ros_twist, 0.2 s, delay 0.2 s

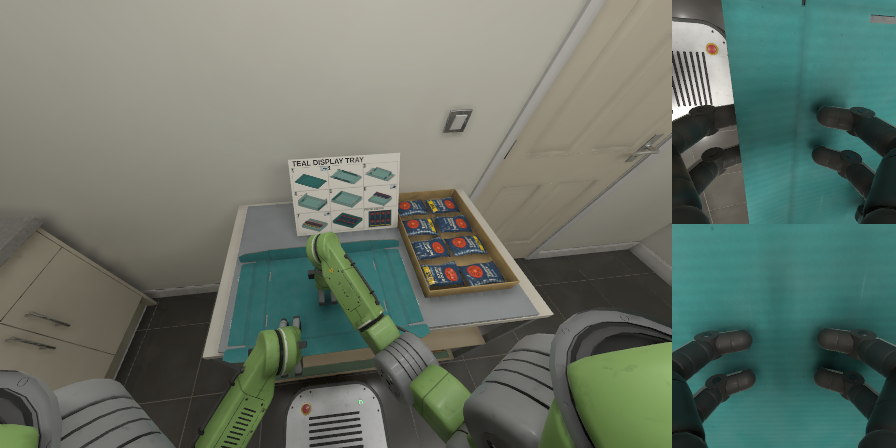R 435 -6 10, 1 1 -100, -100 -2 -1, 47, tips 18 -31 131, 18 33 130, -18 32 131, -18 -32 131. L 277 102 8, 27 0 -96, 96 3 27, 50, tips 18 32 131, 18 -35 132, -18 -35 132, -18 32 131. Base. Camera 103 -7 740, 65 -6 -76, -9 -100 0

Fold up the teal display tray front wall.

right_twist: {linear: {x: 0.000, y: 0.002, z: 0.000}, angular: {x: 0.00, y: 0.00, z: 0.00}}
right_gripper: {position: 0.050}
right_thumb: {thumb_x: 0.000, thumb_y: 0.000, thumb_z: 0.000}
right_index: {index_x: 0.000, index_y: 0.000, index_z: 0.000}
right_middle: {middle_x: 0.000, middle_y: 0.000, middle_z: 0.000}
right_ring: {ring_x: 0.000, ring_y: 0.000, ring_z: 0.000}
left_twist: {linear: {x: 0.064, y: 0.005, z: 0.062}, angular: {x: 0.03, y: 0.09, z: 0.00}}
left_gripper: {position: 0.039}
left_thumb: {thumb_x: 0.000, thumb_y: 0.000, thumb_z: 0.000}
left_index: {index_x: 0.000, index_y: 0.006, index_z: -0.004}
left_middle: {middle_x: 0.000, middle_y: 0.012, middle_z: -0.005}
left_ring: {ring_x: 0.000, ring_y: 0.000, ring_z: 0.000}
cmd_vel: {linear: {x: 0.000, y: 0.000}, angular: {z: 0.00}}
